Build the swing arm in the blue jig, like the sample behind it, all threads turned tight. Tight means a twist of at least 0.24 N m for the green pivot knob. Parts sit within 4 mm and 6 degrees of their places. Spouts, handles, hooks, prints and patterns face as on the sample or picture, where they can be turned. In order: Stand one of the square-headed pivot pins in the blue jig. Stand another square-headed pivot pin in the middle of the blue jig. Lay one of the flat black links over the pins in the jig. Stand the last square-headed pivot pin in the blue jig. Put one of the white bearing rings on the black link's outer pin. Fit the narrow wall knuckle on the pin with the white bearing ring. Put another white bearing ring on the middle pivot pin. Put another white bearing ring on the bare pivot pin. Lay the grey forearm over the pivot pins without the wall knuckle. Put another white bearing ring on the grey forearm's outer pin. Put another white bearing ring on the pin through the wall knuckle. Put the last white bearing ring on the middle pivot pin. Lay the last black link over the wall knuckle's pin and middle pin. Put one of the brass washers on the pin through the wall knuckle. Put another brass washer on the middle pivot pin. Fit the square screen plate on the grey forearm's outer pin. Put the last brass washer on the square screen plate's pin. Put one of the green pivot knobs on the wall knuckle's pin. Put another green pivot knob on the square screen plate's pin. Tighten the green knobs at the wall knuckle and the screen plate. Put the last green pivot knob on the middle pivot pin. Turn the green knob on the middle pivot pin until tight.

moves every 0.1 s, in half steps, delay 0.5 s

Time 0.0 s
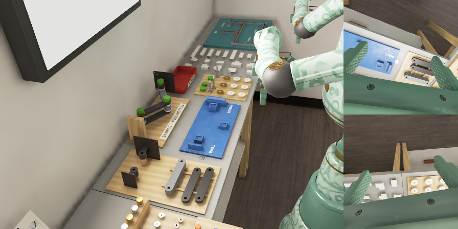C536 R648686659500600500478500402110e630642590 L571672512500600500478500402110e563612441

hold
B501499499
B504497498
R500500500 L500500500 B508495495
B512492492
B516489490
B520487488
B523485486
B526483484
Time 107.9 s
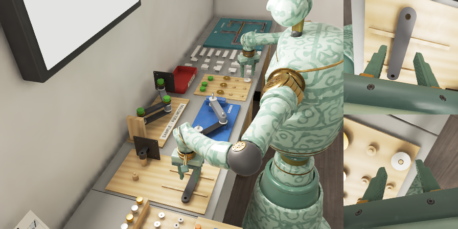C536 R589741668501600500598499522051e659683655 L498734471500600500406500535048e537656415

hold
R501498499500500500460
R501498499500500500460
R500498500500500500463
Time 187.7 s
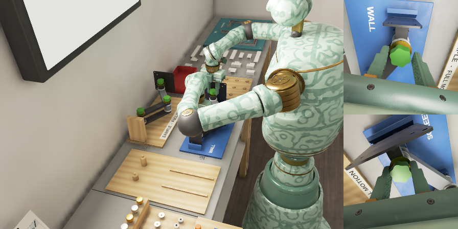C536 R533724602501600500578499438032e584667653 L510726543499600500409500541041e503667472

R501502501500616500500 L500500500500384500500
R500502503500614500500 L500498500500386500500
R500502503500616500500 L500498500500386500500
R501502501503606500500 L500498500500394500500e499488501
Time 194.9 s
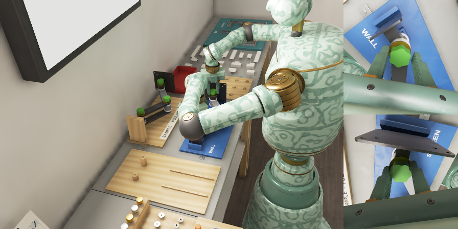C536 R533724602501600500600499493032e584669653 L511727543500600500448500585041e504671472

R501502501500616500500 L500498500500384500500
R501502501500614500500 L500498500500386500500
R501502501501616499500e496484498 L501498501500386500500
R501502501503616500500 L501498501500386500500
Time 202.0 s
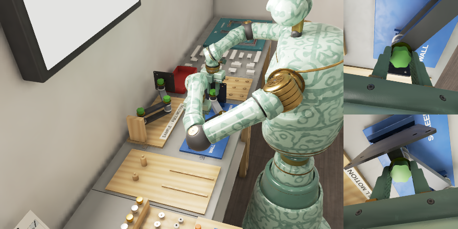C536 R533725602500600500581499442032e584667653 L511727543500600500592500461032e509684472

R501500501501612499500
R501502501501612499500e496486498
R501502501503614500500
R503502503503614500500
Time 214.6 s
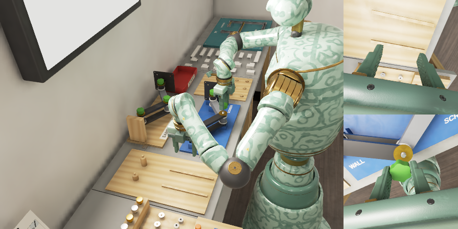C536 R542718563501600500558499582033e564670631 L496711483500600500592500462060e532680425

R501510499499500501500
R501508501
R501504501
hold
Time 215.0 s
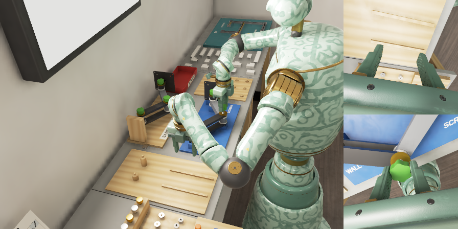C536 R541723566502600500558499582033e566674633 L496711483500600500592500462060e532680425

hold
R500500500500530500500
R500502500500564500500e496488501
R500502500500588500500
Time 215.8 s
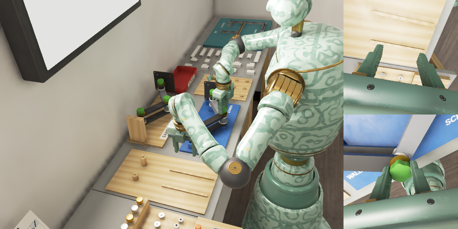C536 R541726566501600500569500573033e567676633 L496711483500600500592500462060e532680425

R501502501500610500500e493476501
R501502501500610500500
R501502501500608500500
R501502501501608499500
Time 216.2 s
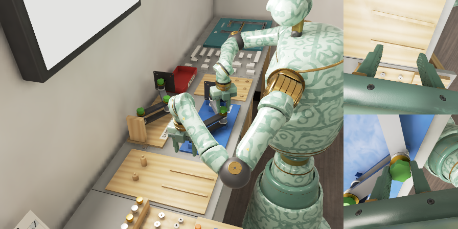C536 R541726566501600500600499510033e566671633 L496711483500600500592500462060e533680425

R501502501501608499500e493476496
R501502501500608500500
R501502501501608501500
R501502501501608499500e493476493
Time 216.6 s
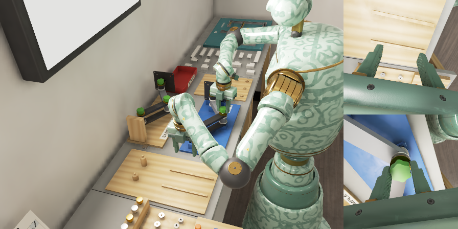C536 R541726566500600499578499437033e564665634 L496711483500600500592500462060e532680425

R501502501501608499500
R501502501500608500500
R501502501501602501500
R501502501501566499500
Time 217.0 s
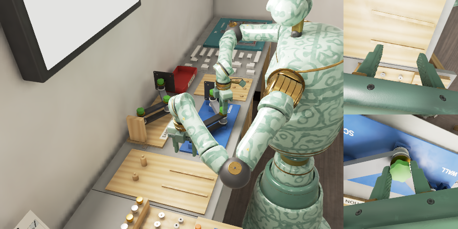C536 R541726566500600499511499401033e563660634 L496711483500600500592500462060e532680425

R501502501501526499500
hold
hold
R500500500500500500500
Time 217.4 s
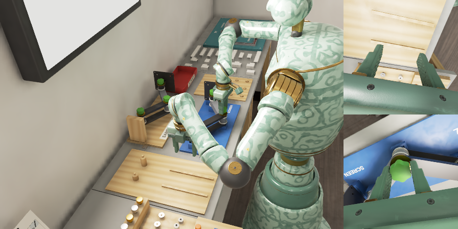C536 R541726565501600499439500421033e562654633 L496711483500600500592500462060e533680425

hold
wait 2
R501500501500466500510
R501502501500430500508
R501502501500404500500
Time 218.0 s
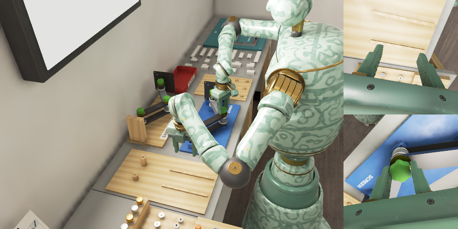C536 R541726565501600500424500435033e561651632 L496711483500600500592500462060e533680425

R500500500500392500500e505530506
R501500499500386500500
R500500500500386500500
R500498500500386500500
R501500499500386500500e507532502
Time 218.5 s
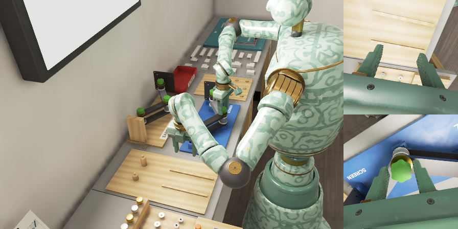C536 R541726566501600500448500415041e562653633 L496711483500600500592500462060e533680425

R501500499500384500500
R500500500500386500500
R500498500500386500500e507530502
R501498499500386500500
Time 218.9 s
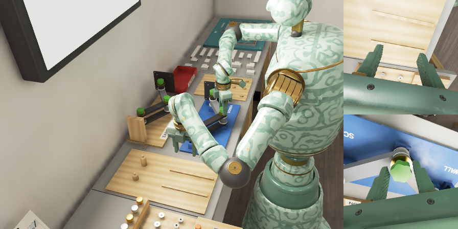C536 R541726566501600500526500403041e563658633 L496711483500600500592500462060e533680425

R503500500500384500500
R500500500499386501500
R500500500499384501500e510532499
R500500500501384501500
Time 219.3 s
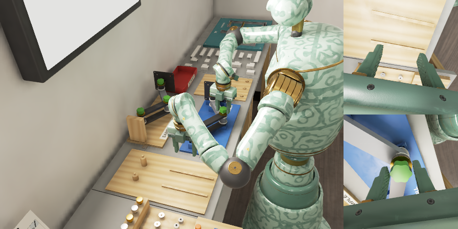C536 R541726566501600500588499453041e564664634 L496711483500600500592500462060e533680425

R500500500501386501500e509532495
R500498500500386500500
R501498499500386500500
R501500499500384500500e510532490
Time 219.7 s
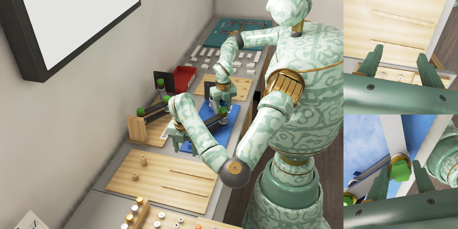C536 R541726566501600499594499533041e566670634 L496711483500600500592500462060e533680425

R501500499500386500500
R500500500500386500500
R500500500500386500500e512532489
R500498500499384501500
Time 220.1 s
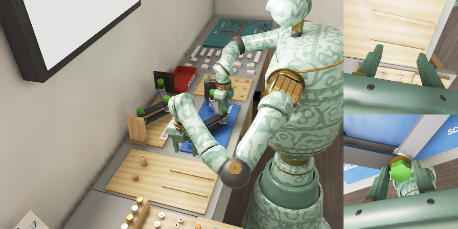C536 R541726566501600500540500592041e567677633 L496711483500600500592500462060e532680425

R503498500499386501500
R501500501500394500500e510530488
R500500500500432500500
R500500500500472500500
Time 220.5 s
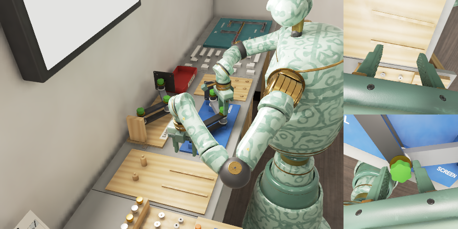C536 R541726566501600500460501592041e569682631 L496711483500600500592500462060e533680425

hold
hold
R501500499501534501460
R500500500501568501500
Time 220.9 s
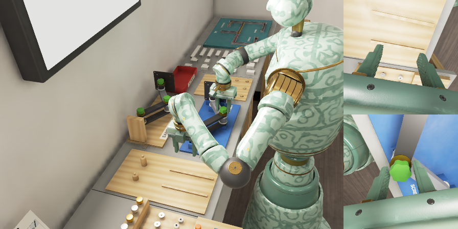C536 R541726566501600500407501538041e572689628 L496711483500600500592500462060e533680425

R500498500500592500500e491476511
R500500500500604500500
R500500500500610500500
R501500501500612500500e491472511
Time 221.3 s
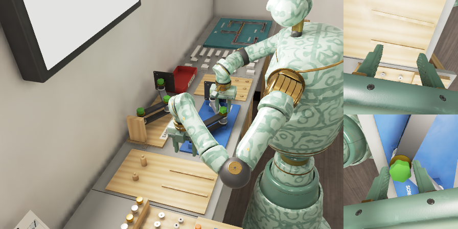C536 R541726566501600500406501534041e572690628 L496711483500600500592500462060e533680425

R501500501500614500500
R500500500500614500500
R501500499500612500500e490472507
R501500499500610500500
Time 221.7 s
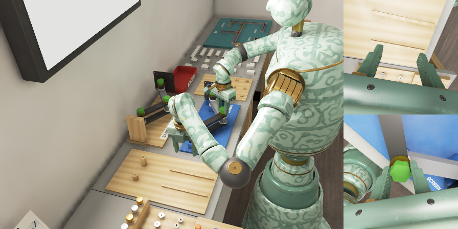C536 R541726566501600500448500585033e570685630 L496711483500600500592500462060e533680425

R500500500500612500500
R500500500500612500500e494474505
R501500501500612500500
R500500500500610500500
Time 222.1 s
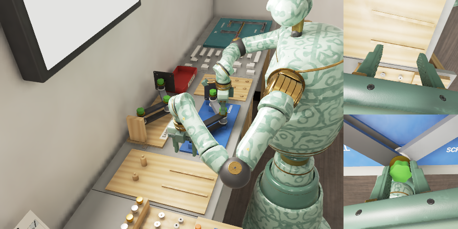C536 R541726566501600500526500597032e568679632 L496711483500600500592500462060e533680425

R500500500500612500500
R500500500500614500500e493476501
R500500500500612500500
R500500500501612501500
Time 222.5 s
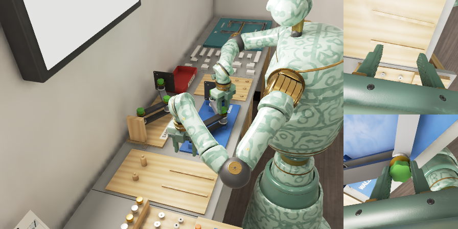C536 R541726566501600500587499549032e566673633 L496711483500600500592500462060e533680425

R501500501501612501500e494476500
R501500501500612500500
R501502501500612500500
R500502500501612501500
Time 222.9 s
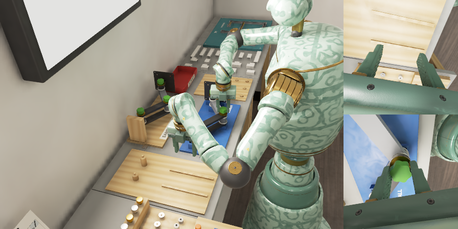C536 R541726566501600500596499471032e565667634 L496711483500600500592500462060e533680425

R500502500501614501500
R500502503500614500500e495476494
R500502503500612500500
R500502503500604500500
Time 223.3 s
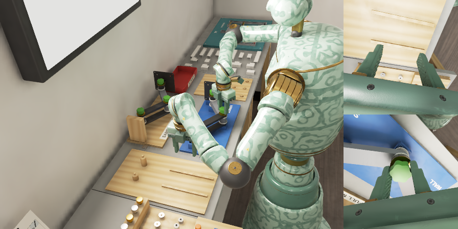C536 R541726566501600499546499411032e564662634 L496711483500600500592500462060e533680425

R500502503503566500500
R500502503503528500500
hold
hold
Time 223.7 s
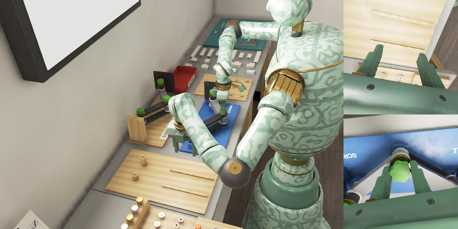C536 R541726565501600499467500406032e562656633 L496711483500600500592500462060e533680425

R500500500500500500500
hold
hold
hold
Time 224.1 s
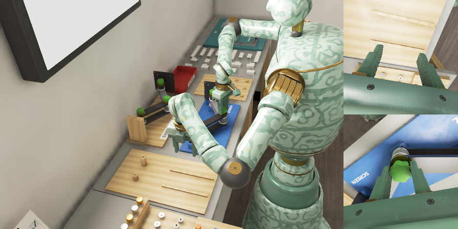C536 R541726565501600500433500426032e561652632 L496711483500600500592500462060e533680425

R501500501500466500510
R500500503500430500508
R501500501500404500500
R500500500500394500500
R501500499500388500500e506532503
R500500500500384500500
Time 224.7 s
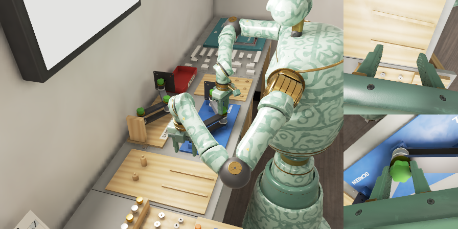C536 R541726565501600500434500425037e561652632 L496711483500600500592500462060e533680425

R501500501500386500500
R500500500500386500500e507530502
R501498499500384500500
R501498499500386500500
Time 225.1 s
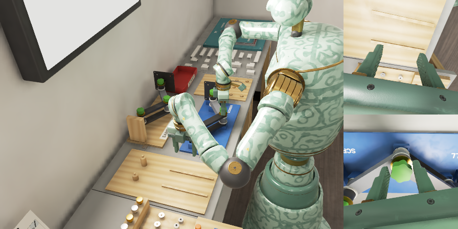C536 R541726566501600500497500400040e562655633 L496711483500600500592500462060e533680425

R501500499500386500500e506530500
R500500500500386500500
R500500500500384500500
R500498500499386501500
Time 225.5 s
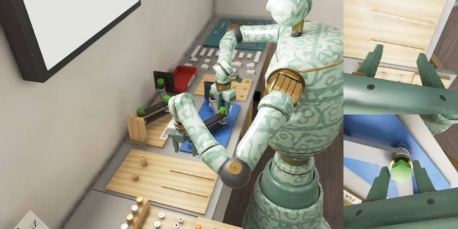C536 R541727566501600500572499430040e564662634 L496711483500600500592500462060e533680425

R501500499499386501500e510532496
R500500500500386500500
R500500500501384501500e509532495
R501498499501386501500
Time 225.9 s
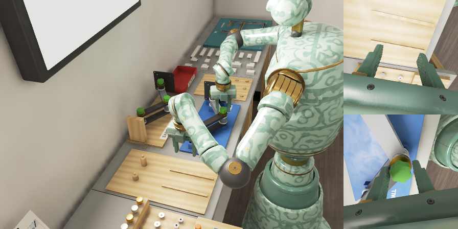C536 R541726566501600500600499505040e565668634 L496711483500600500592500462060e533680425

R501500499500386500500
R500498500500384500500e510532493
R501500501500386500500
R501500499500386500500
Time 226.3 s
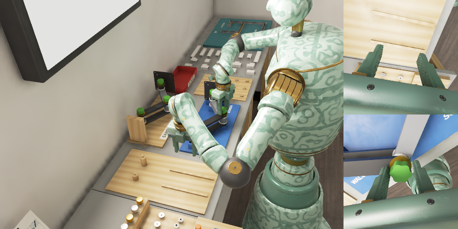C536 R541727566501600500564499577040e567673633 L496711483500600500592500462060e533680425

R501500499500384500500e512532489
R500498500500386500500
R500500500500386500500
R500500500500394500500e512532486
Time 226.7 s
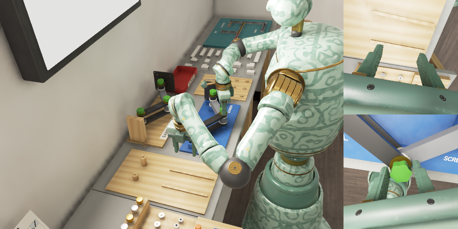C536 R541726566501600500487500599040e568679632 L496711483500600500592500462060e533680425

R500500500500432500500
hold
R501498499500496500500
hold
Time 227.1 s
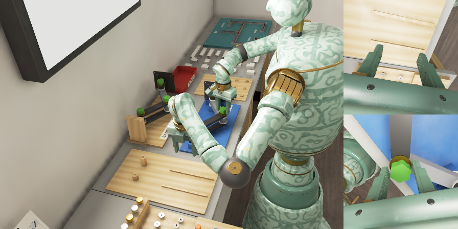C536 R541726566501600500419501558040e570686630 L496711483500600500592500462060e533680425

R501498501500506500460
R501500501500534500500
R501500501500566500500
R500500500500592500500
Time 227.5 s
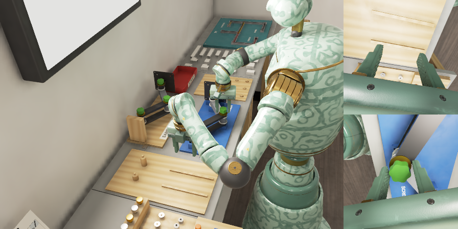C536 R541727566501600500402501521040e572690628 L496711483500600500592500462060e533680425

R500500500500608500500e491474511
R500502500500612500500
R501502501500614500500
R501502501500614500500e490472510
R500502500500616500500
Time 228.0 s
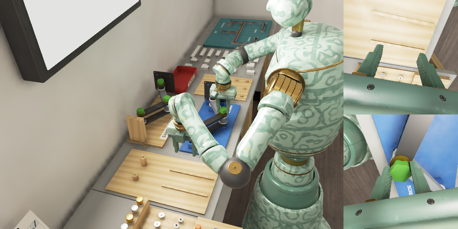C536 R541726566501600500409501542032e571688629 L496711483500600500592500462060e533680425

R500502500500616500500
R501502501500616500500e493474504
R501502501500614500500
R500502500500614500500
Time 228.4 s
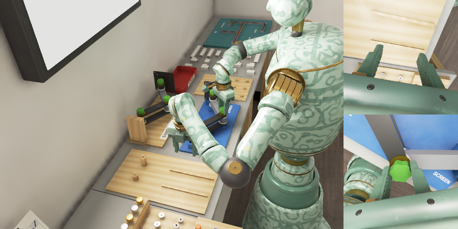C536 R541726566501600500466501594032e569682631 L496711483500600500592500462060e533680425

R500502500500614500500e491474503
R500502500500614500500
R501502501500616500500
R501502501500614500500e494478500
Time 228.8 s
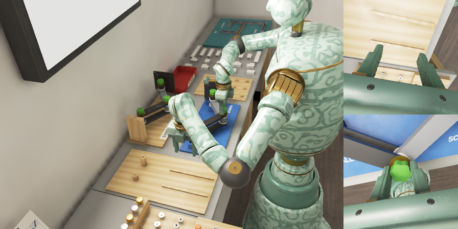C536 R541726566500600499546500589032e567676633 L496711483500600500592500462060e533680425

R500502500500616500500
R500502500500614500500
R500502500500614500500
R501502501500614500500
